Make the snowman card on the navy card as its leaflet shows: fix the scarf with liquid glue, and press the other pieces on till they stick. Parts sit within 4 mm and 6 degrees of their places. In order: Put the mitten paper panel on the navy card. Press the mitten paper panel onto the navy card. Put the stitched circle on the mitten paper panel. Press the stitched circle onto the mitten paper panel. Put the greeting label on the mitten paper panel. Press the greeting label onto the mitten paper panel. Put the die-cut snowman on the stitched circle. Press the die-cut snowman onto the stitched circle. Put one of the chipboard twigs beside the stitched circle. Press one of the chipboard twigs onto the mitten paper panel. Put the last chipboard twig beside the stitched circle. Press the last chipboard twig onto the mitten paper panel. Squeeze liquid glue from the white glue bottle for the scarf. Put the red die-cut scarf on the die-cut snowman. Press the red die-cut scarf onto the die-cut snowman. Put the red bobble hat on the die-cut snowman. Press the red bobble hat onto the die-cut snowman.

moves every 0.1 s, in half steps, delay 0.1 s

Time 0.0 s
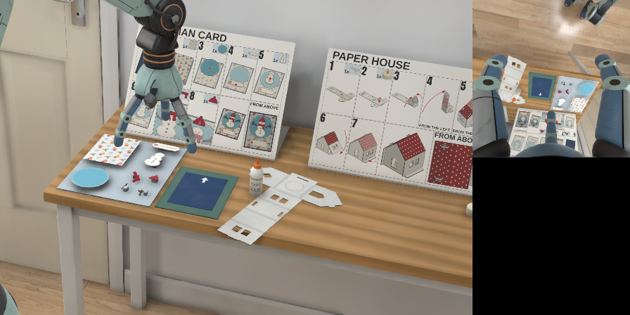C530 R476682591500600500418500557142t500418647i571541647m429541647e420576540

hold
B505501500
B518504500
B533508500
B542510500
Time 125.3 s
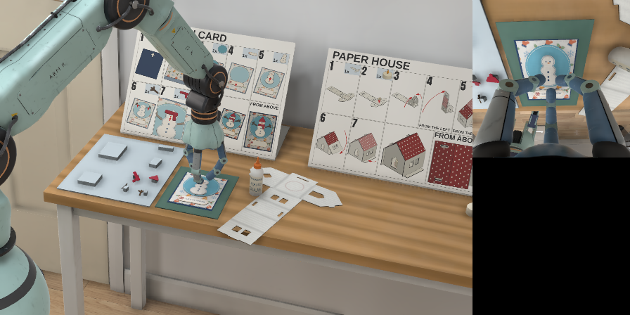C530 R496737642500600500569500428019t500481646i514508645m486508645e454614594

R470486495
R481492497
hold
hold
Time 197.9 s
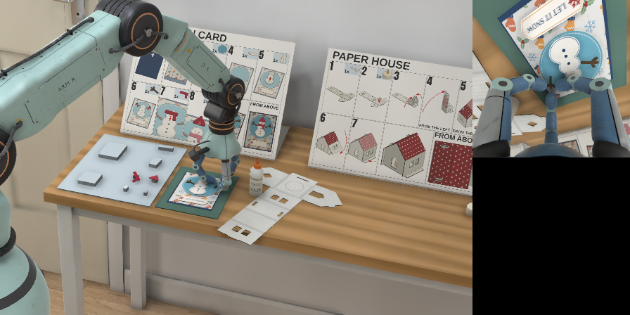C530 R506747648500600500468500595017t500484633i514508632m486509633e460629598

R500502500
R500502500t500504500i497498500m504498500
Rt500501499i499499499m501499499
Rt500503500i497498500m503498500
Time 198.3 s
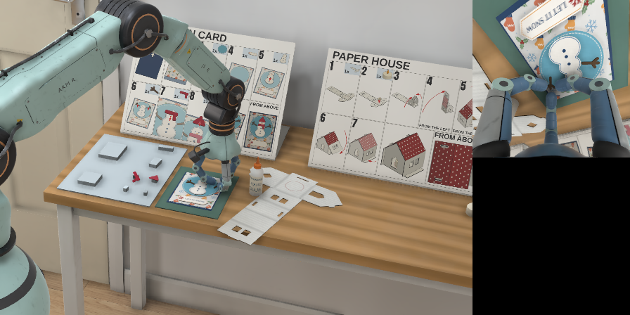C530 R506747648500600500468500595014t500485633i513508632m487508633e460629598

Rt500501499i499499499m501499499
Rt500502501i499499501m502499501
Rt500501500i499500500m501499500
Rt500499500i501500500m500500501
Rt500501500i499500500m501500500
hold
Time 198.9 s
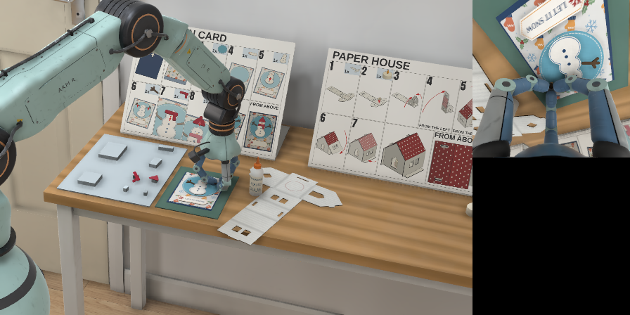C530 R506747648500600500468500595009t500487632i511506632m489506633e460630598

hold
hold
hold
Rt500499500
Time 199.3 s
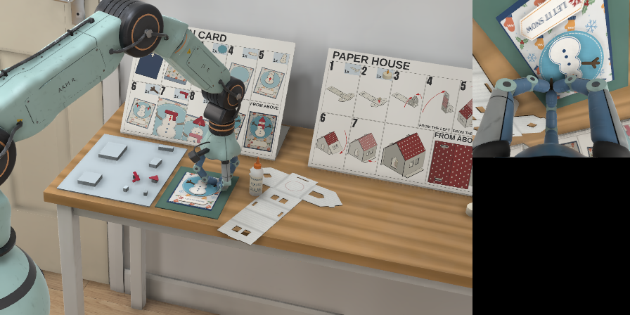C530 R506747648500600500468500595008t500488632i510506632m490506633e460630598

hold
hold
hold
R497500499500520500500
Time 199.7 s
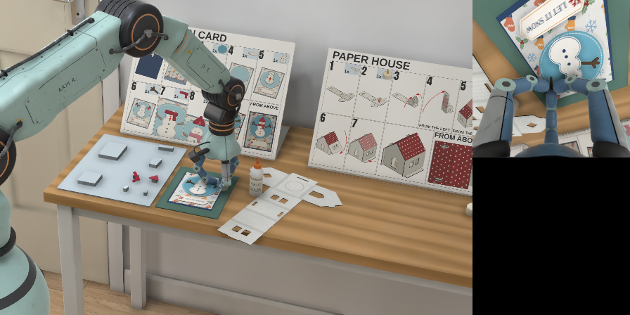C530 R506747648500600500468500595008t500487633i510506632m490506633e460629598

R496500495500542500500
R496500495500548500500i501500501
R496500495500546500500
R494500496500542500500
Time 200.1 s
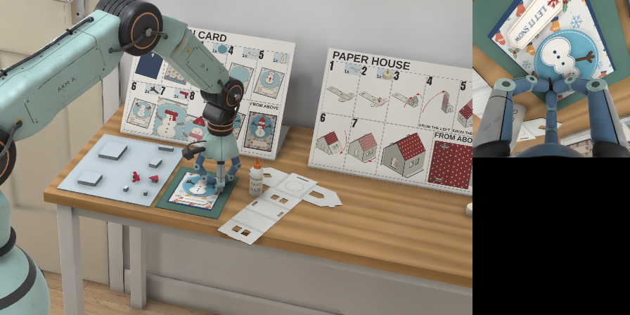C530 R506747647500600500492500600008t500487633i510506632m490506633e460629598

R494500496500538500500
R497500497500526500500
R499500498500518500500
hold
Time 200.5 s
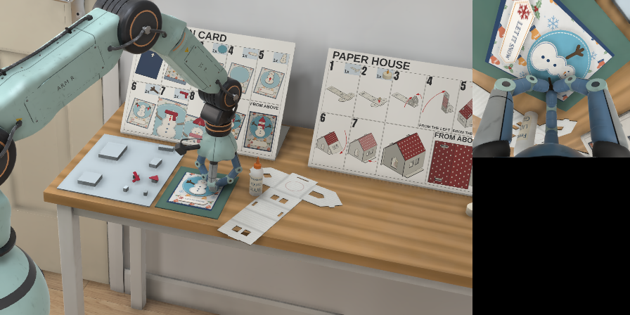C530 R505747646500600500520500598009t500487633i510506632m490506633e460628598

hold
hold
hold
hold
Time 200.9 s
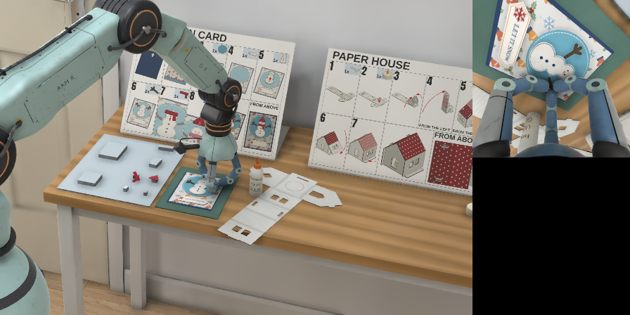C530 R505747646500600500523500597009t500487633i510506633m490506633e460627598

hold
R498502501500518500500
R498500501500536500500
R497500499500536500500i501500501
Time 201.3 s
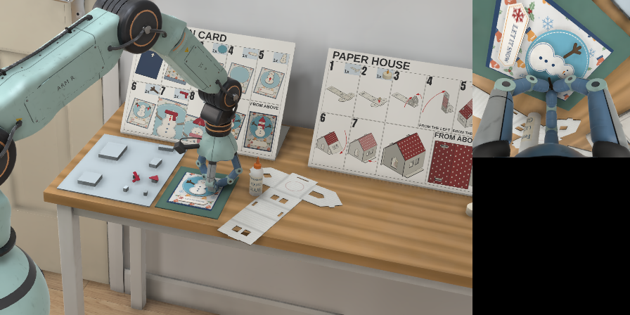C530 R505747646500600500529500596009t500487633i510506632m490507633e460628598

R497500499502530499500
R497502499500522500500i501500500
R500502500501516502500
hold
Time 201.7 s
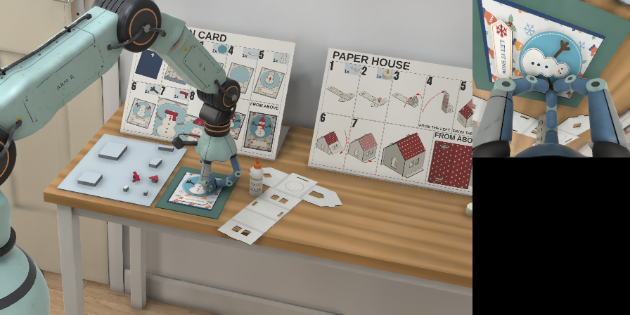C530 R504747646500600500550500587009t500487633i511506633m490507633e459627598

R500500500500502500500t500501500
hold
Ri500500501
hold
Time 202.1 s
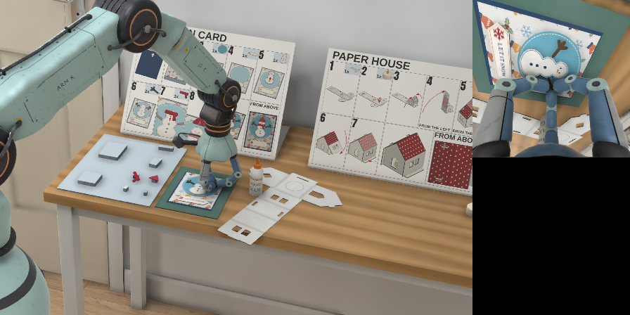C530 R504747646500600500553500585009t500488633i511506632m490506633e459627598

hold
hold
hold
R500500500500502500500i500501500
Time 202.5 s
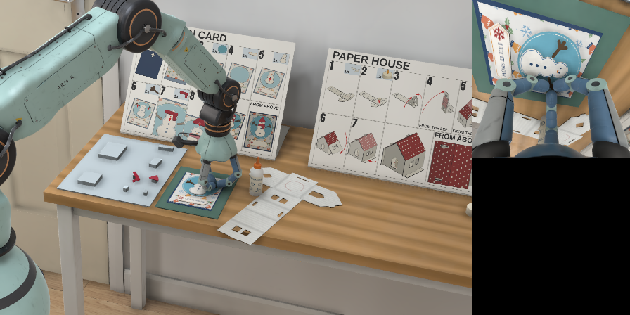C530 R504747646500600500553500585009t500488633i511506633m490506633e459627598

R500498500500504500500t500497500i502502500m497501500
R500496500
R500496500
R500494500
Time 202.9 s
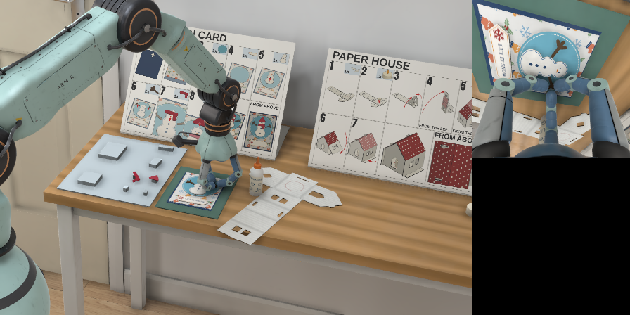C530 R504746646500600500554500584012t500486633i512507633m488507633e459627598

R500494500
hold
hold
hold
R505502496
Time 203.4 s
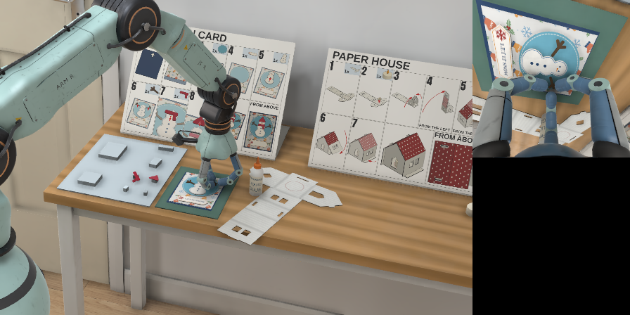C530 R504746646500600500554500584014t500485633i513508633m487508633e459626597

R510506492
hold
hold
hold
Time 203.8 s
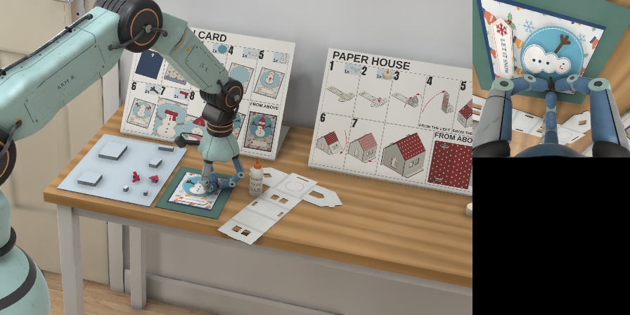C530 R505746645500600500554500584014t500485633i513508633m487508633e460627597

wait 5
R498502501
R496504502
R496504502
R498504501
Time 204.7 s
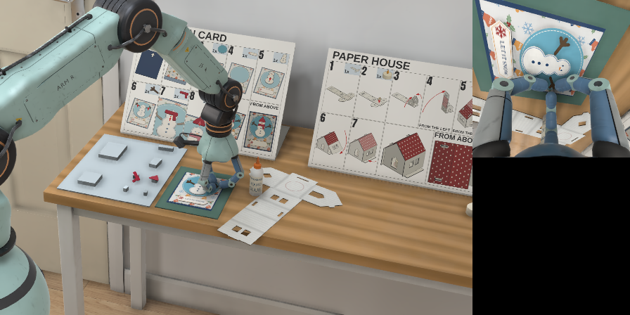C530 R505747645500600500554500584014t500485633i513508633m487508633e460627597

R499506498
R499508498
hold
hold
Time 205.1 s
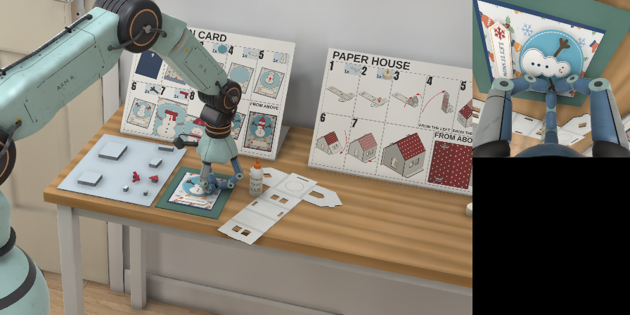C530 R504747645500600500554500584014t500485632i512508631m487508633e460627597

Ri502500502
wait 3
Ri503499503
hold
Rt500499501
hold
R500500500
Ri504500503
hold
hold
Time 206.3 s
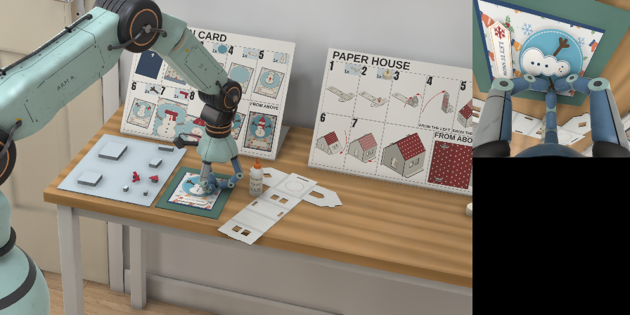C530 R505747645500600500554500584014t500484633i513507632m487508633e460627597

R500500500t500501500
Ri503501503
hold
Ri501501501
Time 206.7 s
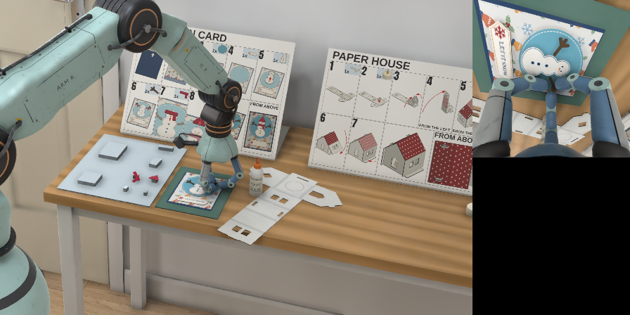C530 R505747645500600500554500584015t500485633i514507634m487508633e460627597

Rt500499500
R500504500t500497500i503502500m498501500
R500506500i504503500
R500508500m498501500
hold
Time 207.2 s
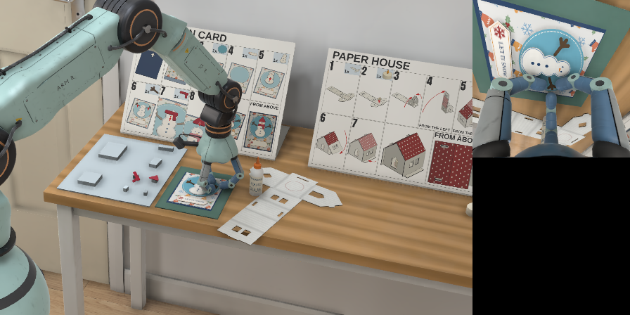C530 R505747645500600500554500584018t500483632i515508632m485508633e460627597

R500504500
R500502500t500498501
R500500500
R500498500t500498501i502502502
R501494502t500498501
R501492502t500499500
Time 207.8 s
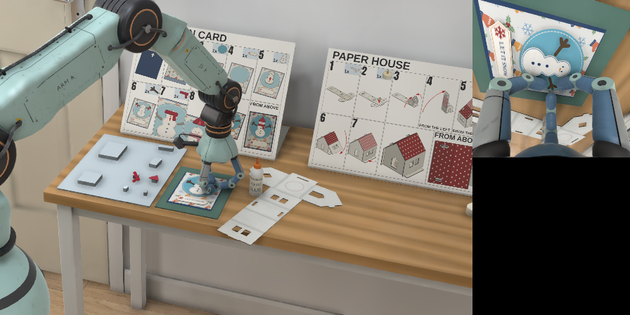C530 R505747645500600500554500584021t500482633i517510633m485509633e460627597

R500492500t500501500i499500500
Ri498499499
hold
hold
hold
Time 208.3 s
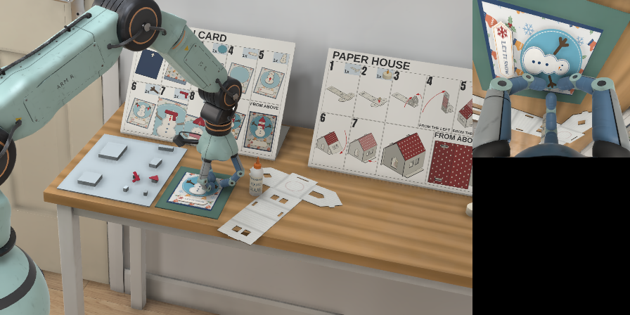C530 R505746645500600500554500584020t500482633i516510633m485509633e460626597

R498500501500514506500
R498502501503528512500
R498504501502532514500
R497504499502530514500
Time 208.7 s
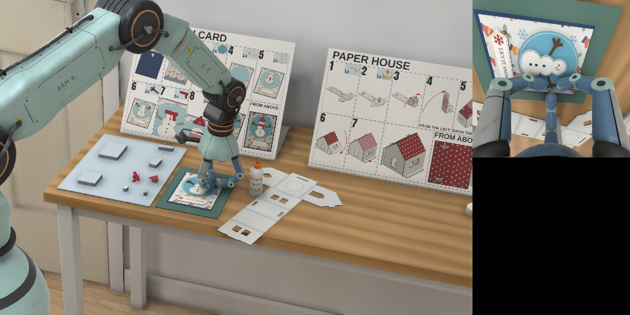C530 R504746645494600501565503576020t500482633i516509633m485509633e461627597

R498502501502520510500
R498502501
R496502502
R496502500
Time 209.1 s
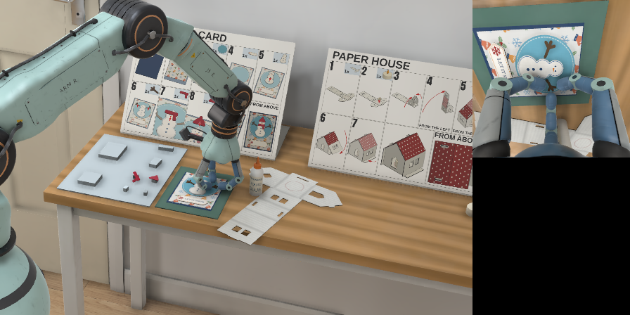C530 R503747646489599503573506568020t500482633i516509633m485509633e462629596

R496500500
R498500501
hold
hold
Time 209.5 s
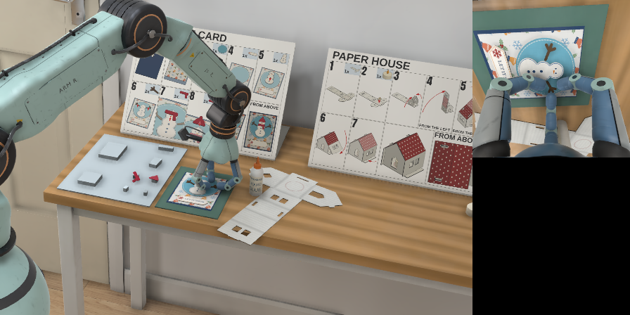C530 R503747646489599503573506568020t500482633i516509633m485509633e462629596

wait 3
R498500501
hold
R498500501
hold
R500496500
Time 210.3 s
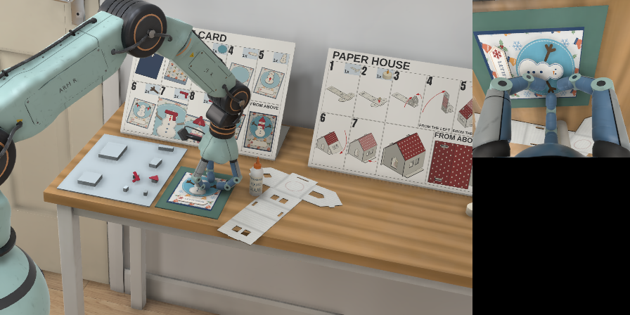C530 R502747646489599503573506568020t500482633i516509633m485509633e462629596

R500492500
R486492503502500504500
R474496506503500507500
R480498504
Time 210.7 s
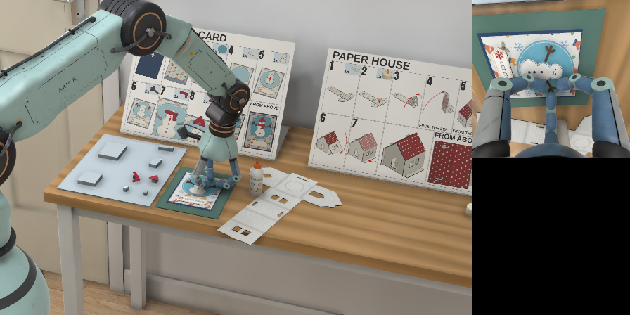C530 R501745646488599504573506568020t500482633i516509633m485509633e462628596

R492500501
R498500501501500502500
hold
hold
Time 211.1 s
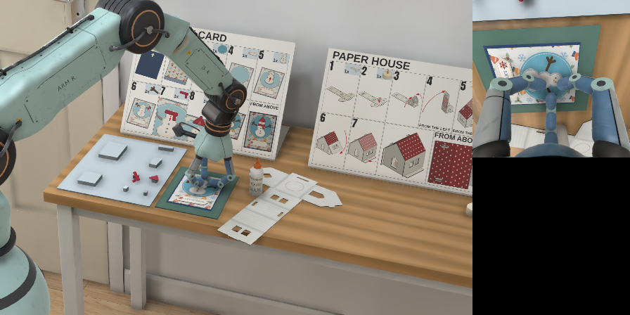C530 R498745647485599505573507568020t500482633i516509633m485509633e461627596

hold
hold
R500504500
R500506500
R500508500
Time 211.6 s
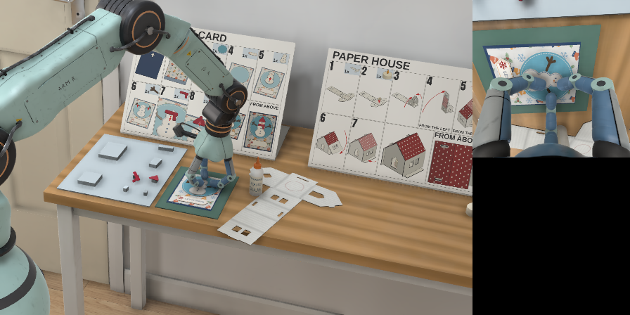C530 R498746647485599505573508568020t500482633i516509633m485509633e461627596

R500508500
R499508498
R497510499
hold
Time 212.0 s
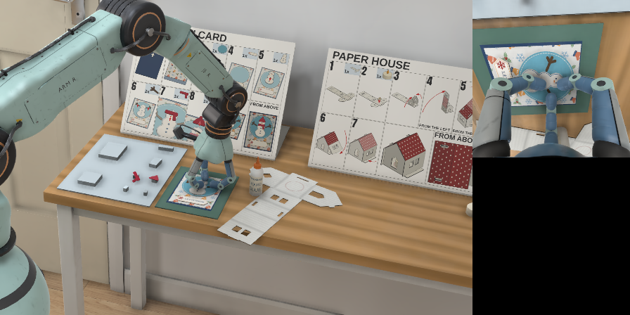C530 R499747647485599505573507568019t500482633i516509633m486508631e461628596

Rm498501503
hold
Ri499499500
Rm497501504
Rt500499500
hold
Rm496502505
hold
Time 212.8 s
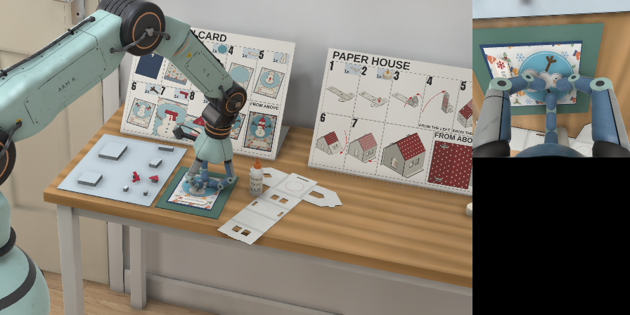C530 R499747647486599505573507568018t500482633i515509633m486508631e461628597

Ri501500500m495502505
R498506501
R500498500
R501490497m494503506
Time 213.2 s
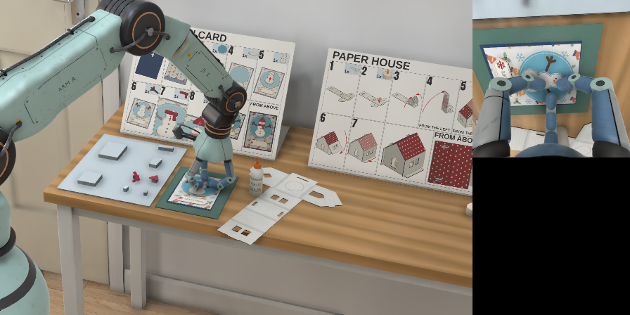C530 R498747647486599505573507568019t500482633i515509633m486508632e461628597

R506484498
R507480497m496502502
R507482497m499500500
R508488499m501500499
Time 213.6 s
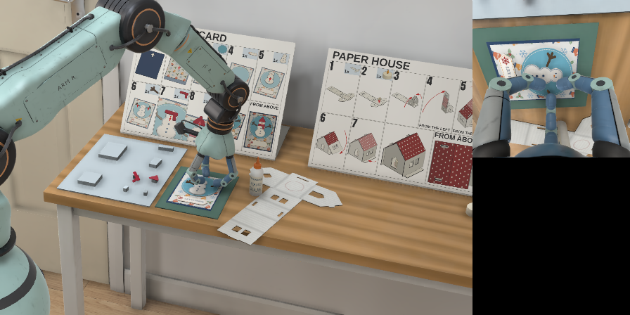C530 R500743646485599505573507568023t500482633i516509633m480511637e461626596

R506494500t500501500m502499498
Rm502499497
Rm503499497
Rm502499497
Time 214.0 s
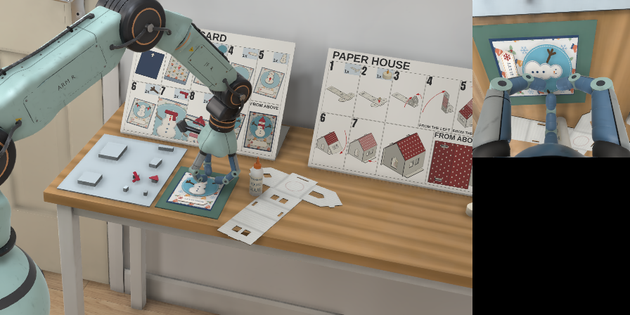C530 R501742646485599505573508568021t500482633i516509633m482510634e462625595

Rm502499498
hold
Rm501499499
hold
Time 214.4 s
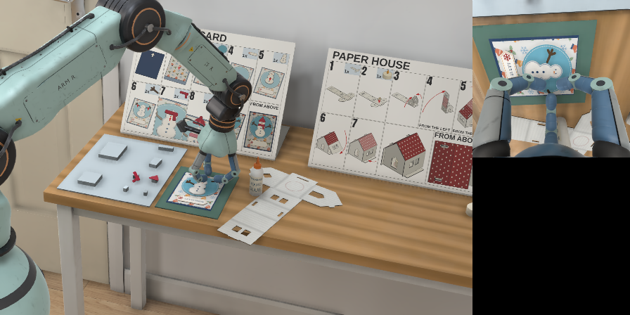C530 R501742646485599505573508568020t500483633i516509633m484509632e462625595

R498498501t500494500i505503500m495503500
R496490502t500484502i515509504m483510505
R494480502t500481509i522513512m472516514
R488468503501500497500t500468513i528516512m460523512
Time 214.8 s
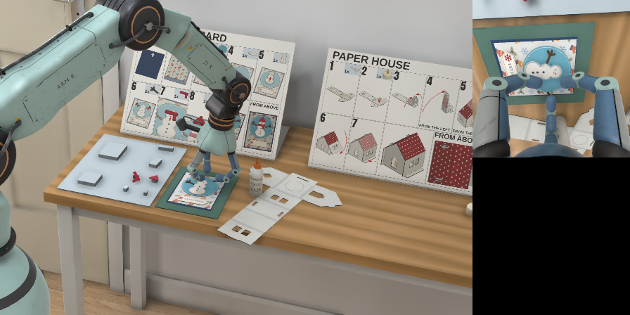C530 R500740646485599505573507568040t500472634i524513635m475514635e461625595

R482460503500500494500t500465510i532519508m451529502
R474456504502500490500t500460505i531518504m464521499
R466462507504498488500t500472501i523514501m483510499
R461472510503498486500t500483499i514508499m500500502
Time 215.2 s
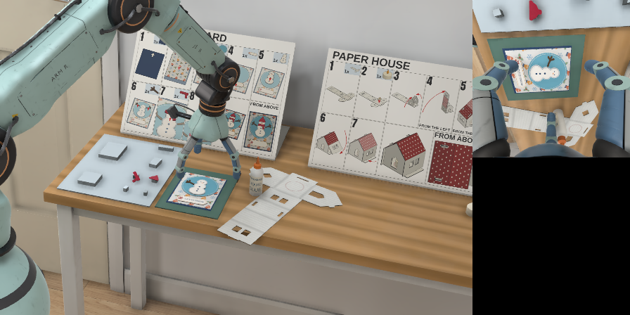C530 R496732647491599507573502568138t500429648i562536648m424544643e456616594

R454478510503500486500t500494499m506497503
R451486512504500488500
R449492512504498488500
R449494512503498486500m501499501
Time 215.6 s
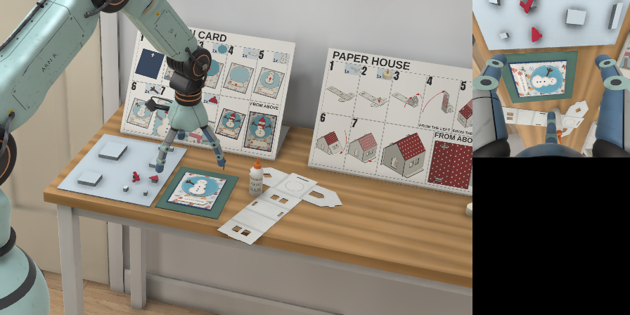C530 R486728650501600509572493569142t500418646i571541646m428542646e448607593

R449496512503500486500
R451498512503500486500
R449498512503498486500
R448498511504500488500
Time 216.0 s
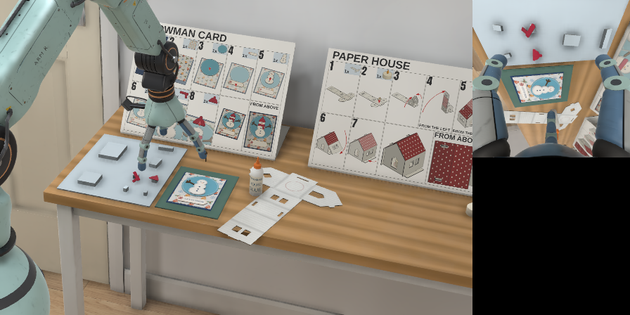C530 R475727653512599511570483569142t500418646i571541646m429541647e439602594

R448498511504500488500
R449498512503498486500
R451498512503498486500
R449498512504500488500
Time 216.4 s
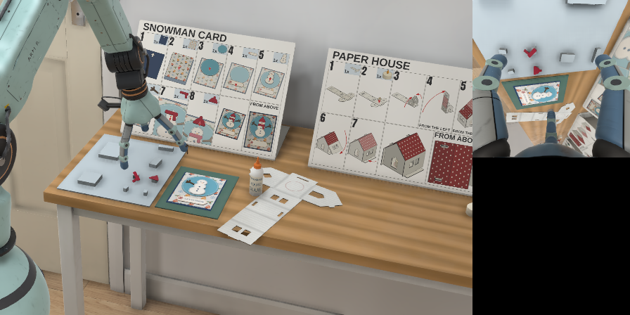C530 R464726656522596514567475569142t500418646i571541646m429541647e432599595

R448498511504500488500
R448498511503500486500m500500499
R449498512503500486500
R449498512503500486500
